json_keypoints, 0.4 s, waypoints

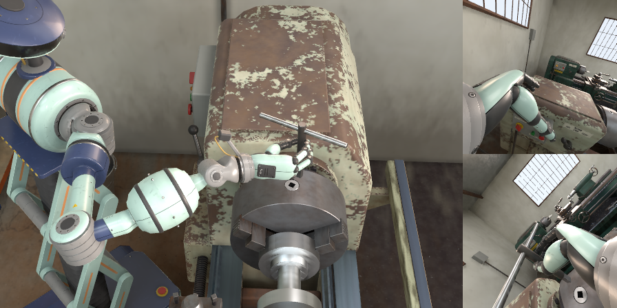R 350 -664 109, 97 21 -14, 22 -98 4, 12, tips 13 32 124, 23 59 125, 6 59 126, -10 43 56. L 390 45 219, -5 -76 -65, -98 17 -12, 96, tips 15 12 123, 21 -106 124, 4 -106 125, -13 -107 122. Camera -443 -1334 1101, 47 53 -71, 75 -67 -1
{"right": {"points": [233.5, -689.0, 126.2, 346.2, -648.2, 108.9, 353.2, -679.9, 110.1], "thumb": [13.0, 31.7, 124.2], "index": [22.9, 59.0, 125.3], "middle": [5.6, 59.4, 125.5], "ring": [-9.9, 43.1, 56.0]}, "left": {"points": [395.4, 135.4, 297.2, 333.1, 54.5, 211.6, 446.6, 35.1, 225.9], "thumb": [15.0, 12.0, 123.1], "index": [21.1, -105.6, 124.2], "middle": [4.0, -106.2, 125.3], "ring": [-12.6, -106.9, 121.5]}}

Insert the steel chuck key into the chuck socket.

{"right": {"points": [231.9, -694.9, 108.8, 345.2, -655.8, 97.3, 350.1, -675.2, 97.2], "thumb": [17.6, 57.7, 114.2], "index": [21.1, 46.2, 120.4], "middle": [5.2, 46.3, 119.4], "ring": [-9.9, 42.7, 56.0]}, "left": {"points": [395.2, 136.0, 297.2, 333.0, 55.0, 211.5, 446.4, 35.6, 226.0]}}
